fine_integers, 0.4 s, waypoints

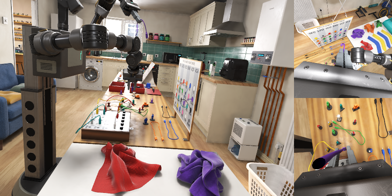R 525 -88 985, -9 49 -87, 99 17 0, 24. L 538 -110 1366, 61 -35 -71, -50 -87 0, 2. Base. Camera 711 -1260 1215, -7 97 -23, 99 10 10
52524,-8782,98549,-17422,-20715,-4586,2398,53789,-11047,136643,26402,-7024,10960,214,0,0,0

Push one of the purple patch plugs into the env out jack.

53017,-9008,98377,-17652,-21010,-4294,2398,53790,-11027,136653,26398,-7023,10963,0,0,0,0
